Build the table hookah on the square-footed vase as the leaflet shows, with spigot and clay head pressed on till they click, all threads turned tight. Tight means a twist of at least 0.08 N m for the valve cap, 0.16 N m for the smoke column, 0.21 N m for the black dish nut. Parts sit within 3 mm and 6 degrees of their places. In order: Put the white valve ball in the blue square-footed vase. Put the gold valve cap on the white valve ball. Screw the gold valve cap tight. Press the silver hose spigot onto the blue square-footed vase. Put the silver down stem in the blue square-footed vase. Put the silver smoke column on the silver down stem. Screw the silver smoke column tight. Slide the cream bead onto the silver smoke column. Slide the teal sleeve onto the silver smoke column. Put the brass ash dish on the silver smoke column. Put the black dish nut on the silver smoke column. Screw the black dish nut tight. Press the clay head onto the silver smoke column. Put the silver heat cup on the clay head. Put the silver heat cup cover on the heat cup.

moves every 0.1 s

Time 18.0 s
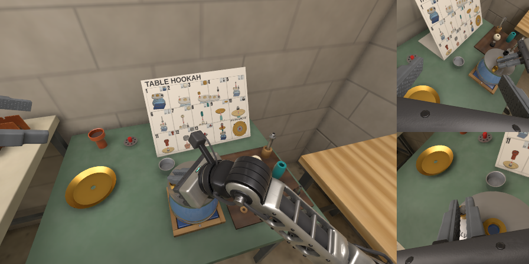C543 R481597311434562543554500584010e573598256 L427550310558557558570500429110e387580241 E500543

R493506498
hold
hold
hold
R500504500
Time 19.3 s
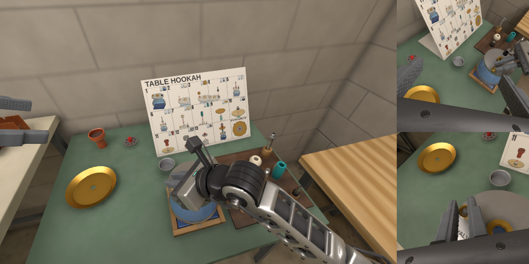C543 R480600311433562542553500585014e573598256 L427550310558557558570500429110e387580241 E500543

hold
hold
R500500500500500500506
hold
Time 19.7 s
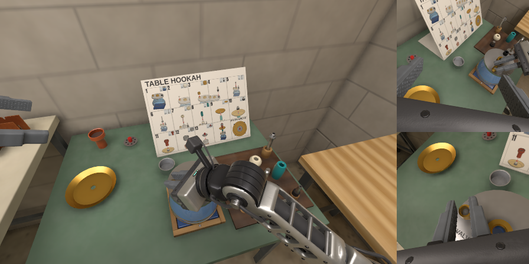C543 R480600311433562542553500585019e573598255 L427549310558557558570500429110e387580241 E500543

hold
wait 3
R509495497497499496500
R520490495495499491500
R531488497492499486500
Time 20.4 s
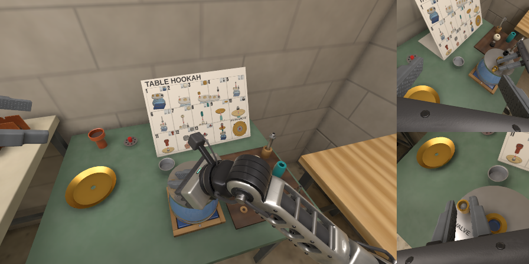C543 R484598309437567539552500585020e574597258 L427549310558557558570500429110e387580241 E500543

R540490501490498483500
R547493508489498481500
R551498514489498480527
R550506517489498480500e521472525
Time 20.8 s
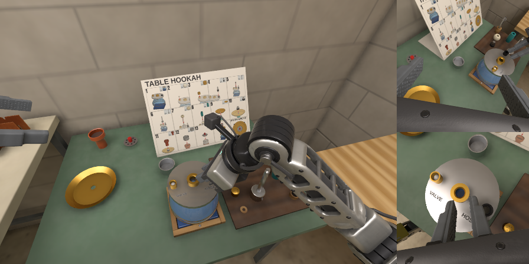C543 R503595312457586526550499587028e580588270 L427549310558557558570500429110e387580241 E500543

R548514519489498481500e524470521
R544524518490498482500e523471516
R538532516491498483500e515480510
R529539512492499485500
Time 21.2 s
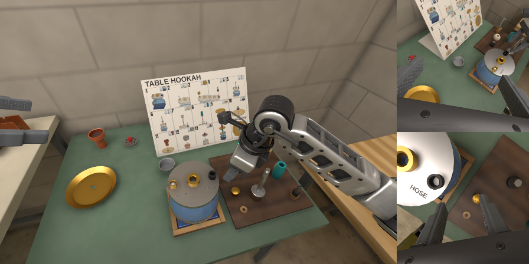C543 R522604320481598511547499588047e589577277 L427549310558557558570500429110e387580241 E500543

R520542508493499487500
R512540504494499490500
R507534502496499492500
R503528500497499495500
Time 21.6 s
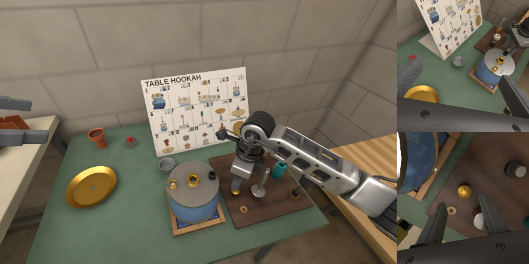C543 R528619322495600502546501589047e586578278 L427549310558557558570500429110e387580241 E500543

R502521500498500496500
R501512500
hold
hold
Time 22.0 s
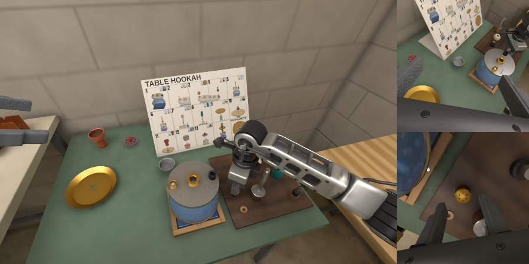C543 R529627322500600500546500589047e585579278 L427549310558557558570500429110e387579241 E500543

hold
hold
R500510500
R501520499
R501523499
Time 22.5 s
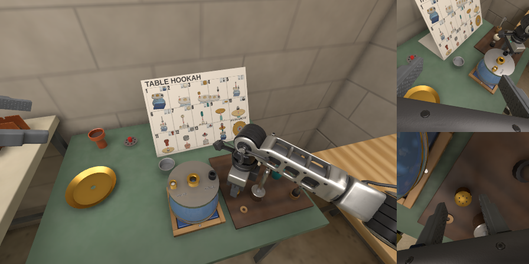C543 R529631322500600500546500589047e585580277 L427549310558557558570500429110e387580241 E500543

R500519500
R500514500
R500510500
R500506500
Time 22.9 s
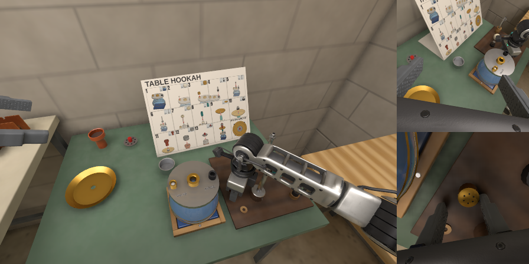C543 R529638322500600500546500589047e584581275 L427549310558557558570500429110e387580241 E500543

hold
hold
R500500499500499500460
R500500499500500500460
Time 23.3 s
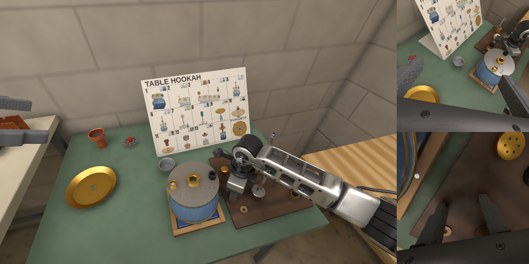C543 R529638322500600500545500589046e584582275 L427549310558557558570500429110e387580241 E500543

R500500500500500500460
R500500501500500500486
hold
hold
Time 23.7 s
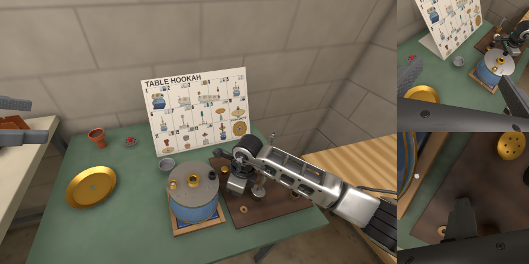C543 R529638322500600500546500589000e584582275 L427549310558557558570500429110e387580241 E500543

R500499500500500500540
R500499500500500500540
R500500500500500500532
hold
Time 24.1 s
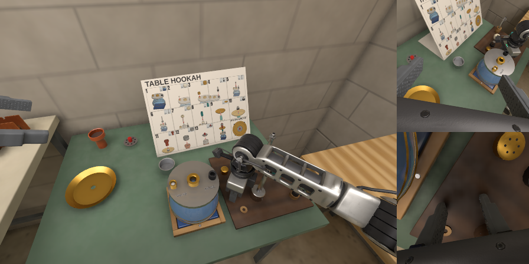C543 R529638322500600500546500589048e584582275 L427549310558557558570500429110e387580241 E500543

R500499500
R500492500
R500484500
R501480500
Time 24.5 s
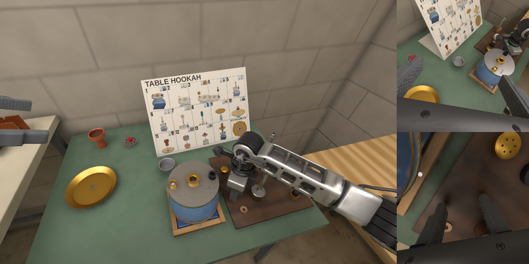C543 R529635322500600500545500589048e584581276 L427549310558557558570500429110e387580241 E500543

R501479500
R500483500
R499488500e499500501
R499493500
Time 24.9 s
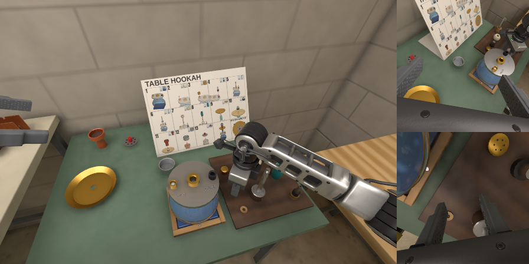C543 R529628322500600500546500589048e585579277 L427549310558557558570500429110e387580241 E500543

hold
hold
hold
R499492506500492500500
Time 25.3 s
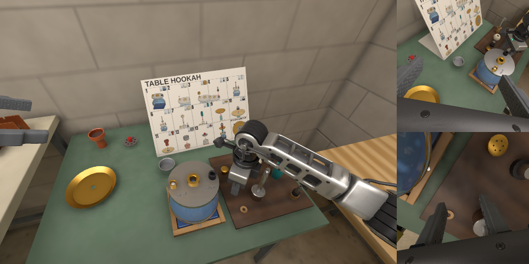C543 R529626322500600500544500590048e585579277 L427549310558557558570500429110e387579241 E500543

R496484513500483500500
R491486526500477500500
R488494536500475500500
R488503537500477500500
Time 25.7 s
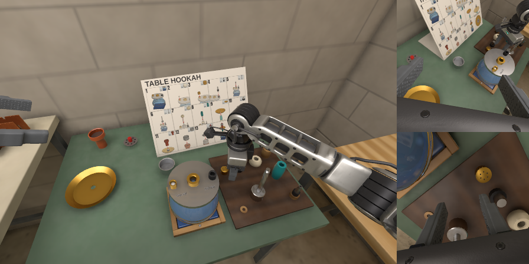C543 R525622334500600499512501599048e580573285 L427549310558557558570500429110e387579241 E500543

R489509532500479500500
R492512523501480500500
R495511516501482500500
R498507508501489500500
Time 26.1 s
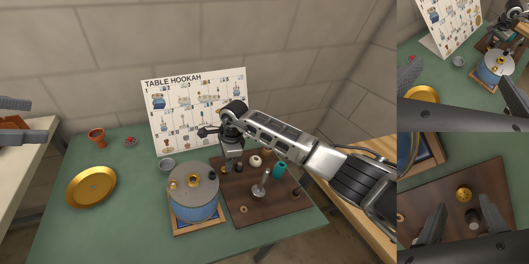C543 R522627343500600499485501599048e572570291 L427549310558557558570500429110e387579241 E500543

hold
hold
hold
hold
R501510499
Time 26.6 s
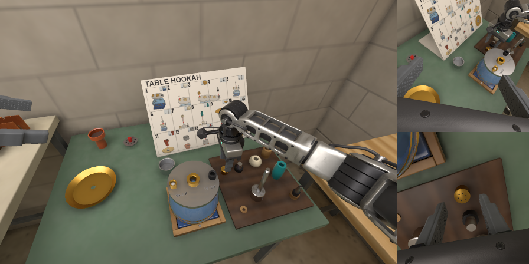C543 R522627343500600500484500599048e571570291 L427549310558557558570500429110e387579241 E500543

R501520499
R501523499
R501520500
R501515499
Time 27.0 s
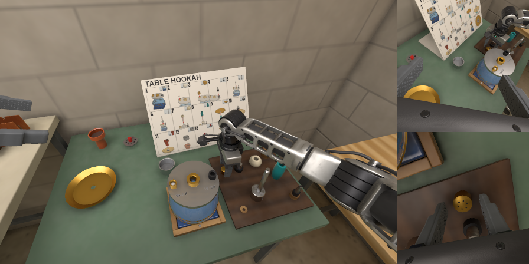C543 R522635343500600500484500599048e570572290 L427549310558557558570500429110e387579241 E500543

R500510500
R499505500
hold
hold
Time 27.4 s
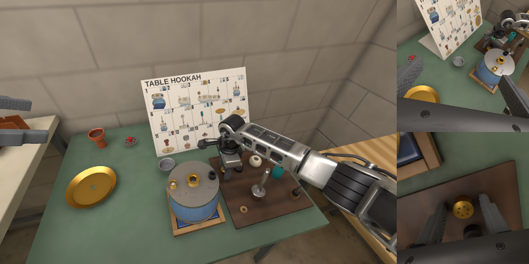C543 R522638343500600500484500599048e569573289 L427549310558557558570500429110e387579241 E500543

R500500500500500500460
R500500500500500500460
R500500500500500500464
hold
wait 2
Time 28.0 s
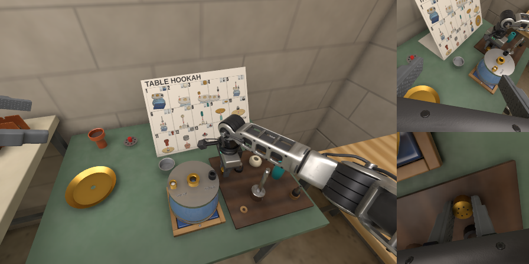C543 R522638343500600500484500599026e569573289 L427549310558557558570500429110e387579241 E500543

R500489500500499500500
R499477500500497500500
R497465498500495501500e506492504
R494459495499493500500
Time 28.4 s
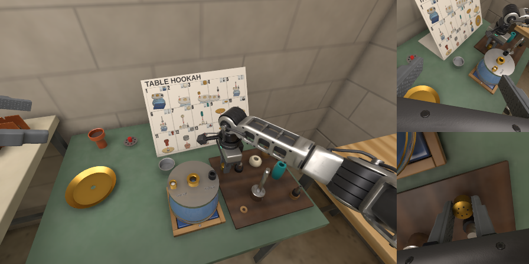C543 R522629342500600500480500598026e572571290 L427549310558557558570500429110e387579241 E500543

R490455491499492500500
R485454488500491500500
R480457484500490500500
R475460480499490500500
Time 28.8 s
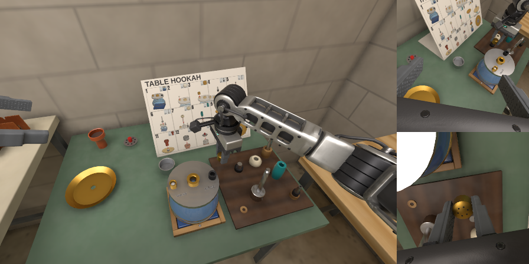C543 R515610337500600500467499594026e572565293 L427549310558557558570500429110e387580241 E500543

R471465477499490500500e490477514
R468470474500489500500e492468516
R466477471500489500500e487472514
R463483469499488500500e481476512
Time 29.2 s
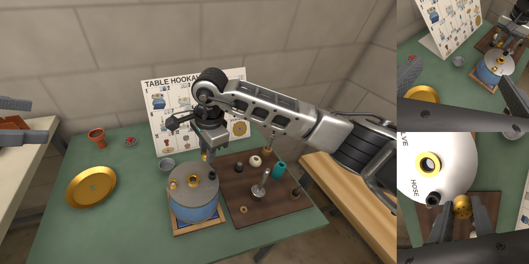C543 R504598328500600500454500589026e568555299 L427550310558557558570500429110e387580241 E500543

R463491470499488500500e475484509
R465498471500488500500
R470504475500488500500
R475508480500488500500
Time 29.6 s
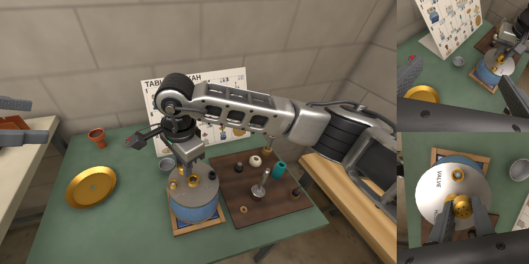C543 R487596314501600500437500578026e557551302 L427550310558557558570500429110e387580241 E500543

R482511486500488501500
R488511490500489501500
R494507495500493500500
hold
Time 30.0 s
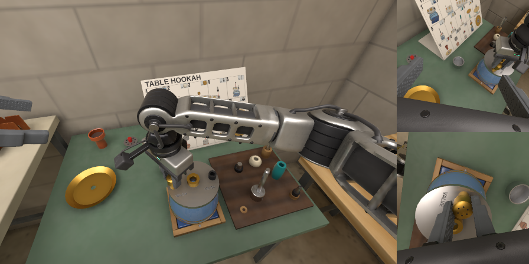C543 R481600310500600500426500567026e552553301 L427550310558557558570500429110e387580241 E500543

hold
hold
R501501501
R500503501
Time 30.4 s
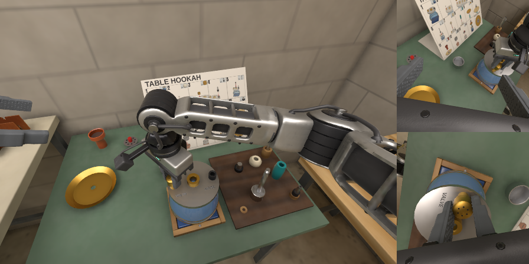C543 R481600310500600500426500567026e552553301 L427550310558557558570500429110e387580241 E500543

R500505501
R500505500
R500505500
R500506500
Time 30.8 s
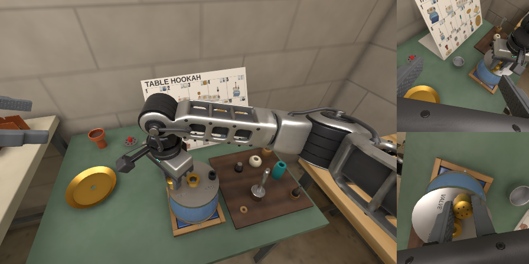C543 R481602310500600500426500567026e552554301 L427550310558557558570500429110e387580241 E500543

R500506499
R500506500
R500506500
R500505500
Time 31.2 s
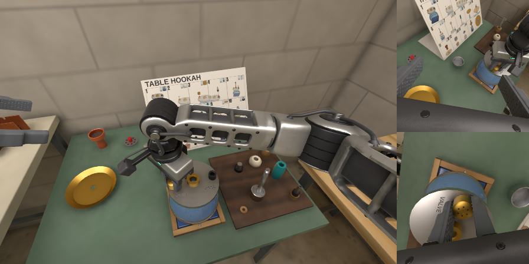C543 R482604310500600500426500567026e553555301 L427550310558557558570500429110e387580241 E500543

hold
R500500500
hold
hold
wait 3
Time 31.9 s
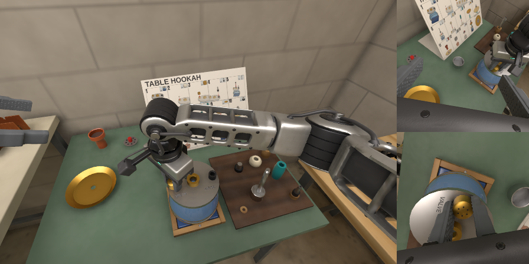C543 R482604310500600500426500567026e553555301 L427550310558557558570500429110e387580241 E500543

R500500499500516500506
R500500499500533500500
R500500500500545500500
R500500500500552500500
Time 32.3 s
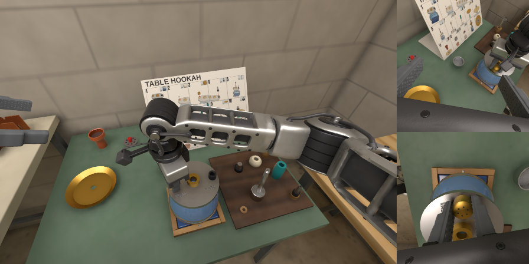C543 R482604310500600500459500591026e552556300 L427550310558557558570500429110e387580241 E500543

R500500500500556501500
R500500500500556501500
R500500500500556500500e499504498
R500500500500557500500
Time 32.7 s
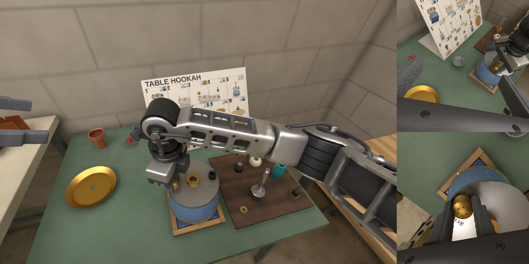C543 R482604310500600500540500592026e552560299 L427550310558557558570500429110e387580241 E500543

R500500500500557500500e500498501
R500500500500556500500
R500500500500556500500e501498501
R501500500500557500500
